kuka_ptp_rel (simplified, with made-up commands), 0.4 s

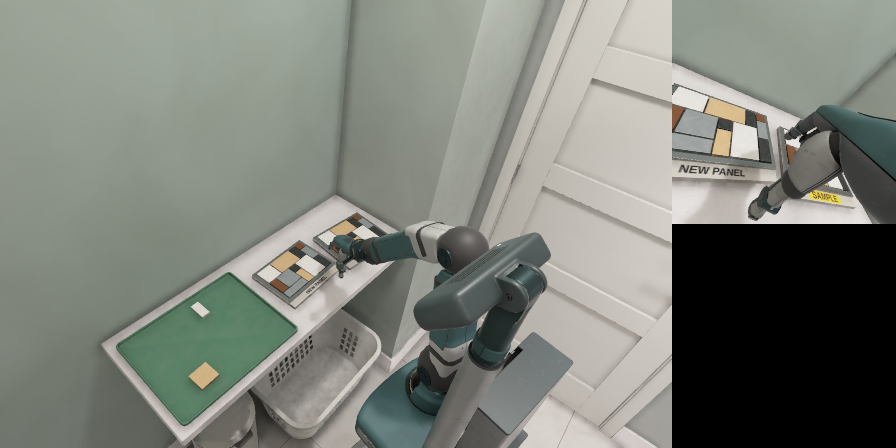R joints 11 3 135 -7 10, 533 -73 111, 24 6 -97, 92 -32 21, 63, tips 15 -7 125, 15 100 126, 7 44 74. Torso joints 594. Base. Camera -173 604 1109, 55 -52 -65, -64 -76 7

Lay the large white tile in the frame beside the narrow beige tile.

END
